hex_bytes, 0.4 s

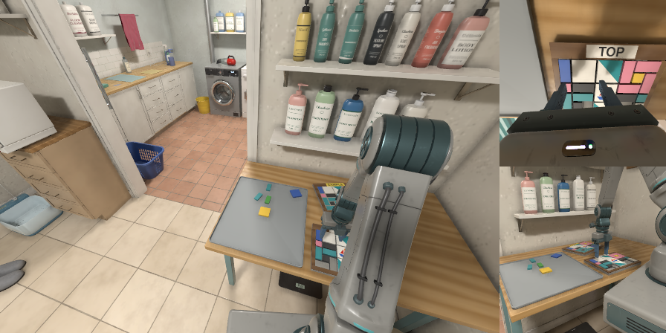R 326 688 415, 0 100 0, 98 0 -17, 62. Base. Camera 749, 0 62 78, 100 0 0

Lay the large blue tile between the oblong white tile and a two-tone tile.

BFE6297EE8018076A56F2800800800
